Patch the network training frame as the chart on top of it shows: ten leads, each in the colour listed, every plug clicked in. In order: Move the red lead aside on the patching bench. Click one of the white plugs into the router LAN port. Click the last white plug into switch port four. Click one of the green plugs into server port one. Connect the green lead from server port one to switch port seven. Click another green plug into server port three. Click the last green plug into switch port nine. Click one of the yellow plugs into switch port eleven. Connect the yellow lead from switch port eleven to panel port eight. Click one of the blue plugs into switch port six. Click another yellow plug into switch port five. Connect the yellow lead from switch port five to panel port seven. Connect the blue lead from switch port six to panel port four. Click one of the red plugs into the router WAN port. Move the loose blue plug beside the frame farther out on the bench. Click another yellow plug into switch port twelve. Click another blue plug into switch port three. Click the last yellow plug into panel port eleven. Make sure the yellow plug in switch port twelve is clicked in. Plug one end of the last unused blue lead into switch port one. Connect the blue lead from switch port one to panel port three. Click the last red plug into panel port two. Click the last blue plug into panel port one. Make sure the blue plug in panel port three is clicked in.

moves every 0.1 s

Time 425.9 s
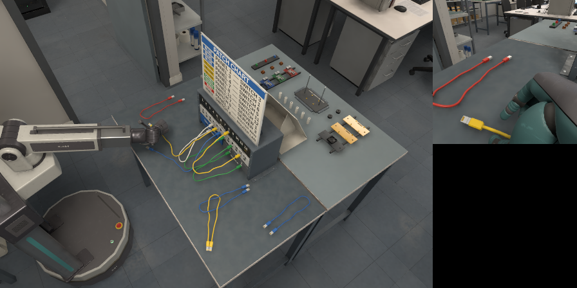C553 R416833527455580540565499576009t515528622i515568623m507536586r491531578l482532571e398791480

hold
R498504506
R492509514500502501500
R488512520500503500500
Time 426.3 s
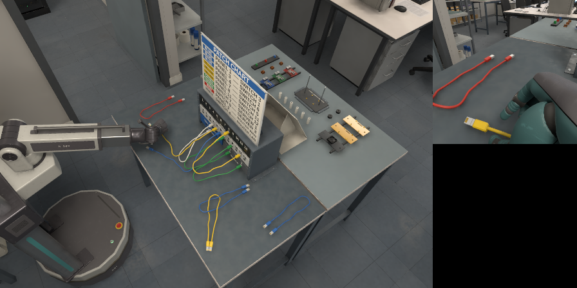C553 R413835531455580540567500575009t515528622i515568623m507536586r491531578l482532571e397793483

R487513521500503500500
R489516518499503500500
R491519514
R495517509500501500500
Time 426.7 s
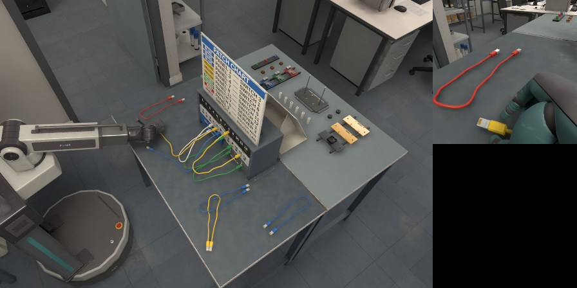C553 R409843538456580541569500573009t515528622i515568623m507536586r491531578l482532571e390798489

R499510503
R500504500
R500502500
hold
hold
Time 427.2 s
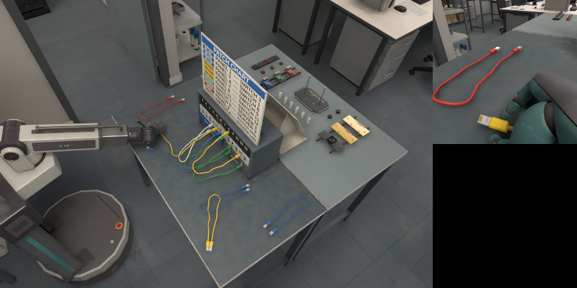C553 R409844539456580542569500572009t516528621i515568623m507536586r491531578l482532571e390800489

Rt500511497i501490498m500499499r500499498l501500499
Rt502524491i504476493m500498496r500499496l502499496
Rt503531486i505469489
R501502501t502520491i504479492m500498496r500499496l502499496
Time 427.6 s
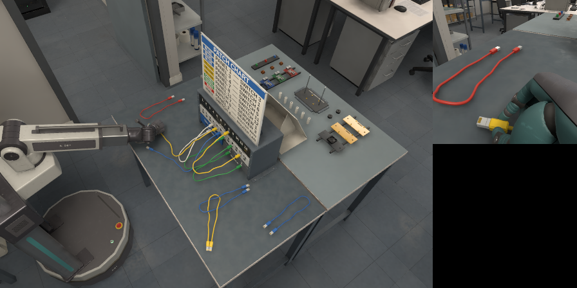C553 R408845539456580542569500572000t517537619i517561622m507535583r492531576l482531567e390800490

Rt500510496i501486496m500498496r500499496l502499496
R500496500t499503500i497492498m500499496r500499496l501499496
R500489500t501506498i496489496m500499496r500499496l501499496
R501481500t502504499i500492498m500499496r500499496l501500496
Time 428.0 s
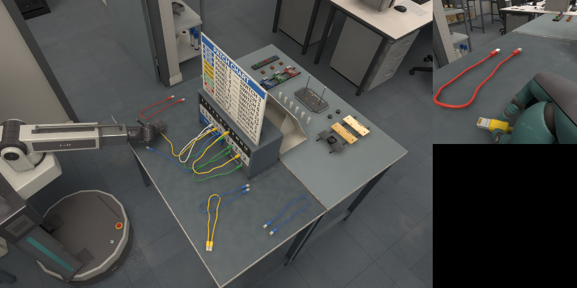C553 R408841539456580542569500572000t516536620i516560622m507533578r492529571l483530562e390799489

R501477501t502509497i501490497m500499496r500499496
R500480501i501490498m500499496r500499496l501500498
R500485501m500499496r500499496l500501498
R501492500
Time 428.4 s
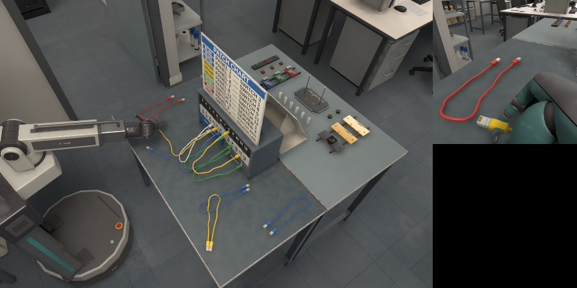C553 R408833539457580542569500572000t517536620i516560622m507532573r492528567l484530558e389791489

Rt500513497i502486496m500500497r500500497l500501499
hold
hold
R506488493500506500500t501513495i502487496m500501498r500501497
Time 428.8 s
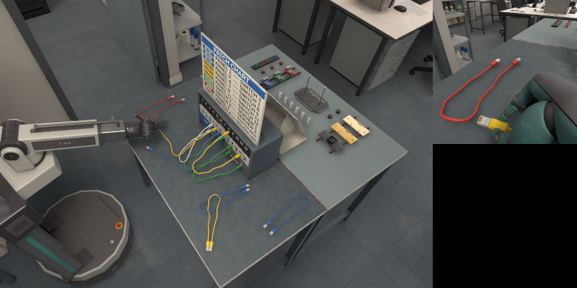C553 R409833538457580542570500571000t516536622i516560622m507532571r492528566l483531557e390791489

R513474484500512500500
R517466477499516499500
R520462475499519499500t502515494i503483495
R522460473499520500500t502518492i503479493
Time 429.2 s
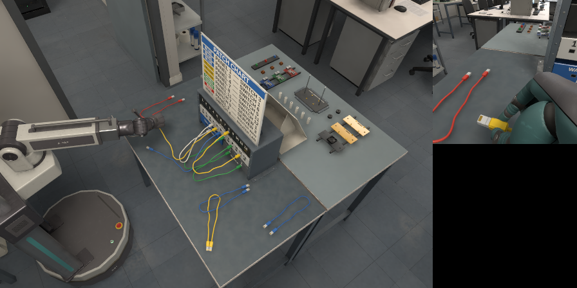C553 R417817528470581551586500551000t516537621i516561622m507533570r492529564l483531557e386779482

R524461473499521500500t502521491i504476492
R527465472499523500500t503524489i505474490
R530469471499524500500t503526487i505471488
R532471470498525499500t504529485i506471488
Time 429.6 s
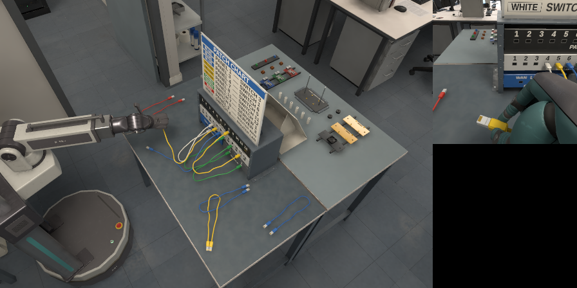C553 R430802515488581557598501519000t516537621i516560622m507533570r492529564l483531557e384766475

R532471471498525499500
R532471471498526500500
R533472471498526500500
R534474471498526499500
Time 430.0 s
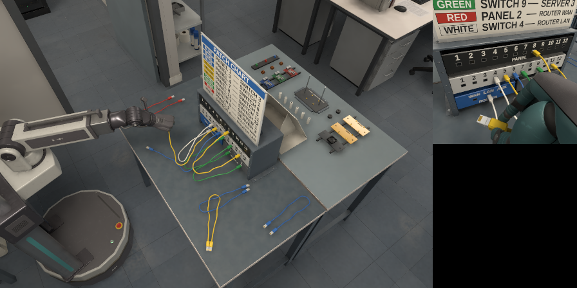C553 R444789502510582556598501481000t516537621i516560622m507533570r492529564l483531557e386755473

R536477472498527499500
R539485474499527500500
R543493476499527500500
R545499477498527500500
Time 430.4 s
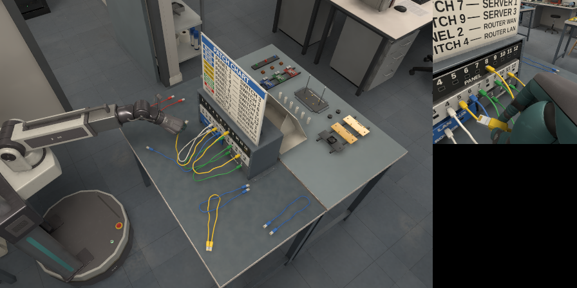C553 R460783491528583549586501449000t516537621i516560622m507533570r492529564l483531557e396748475

R546501479498527500500
R548505485500525500500
R550510493502521499500
R549517505504514498500
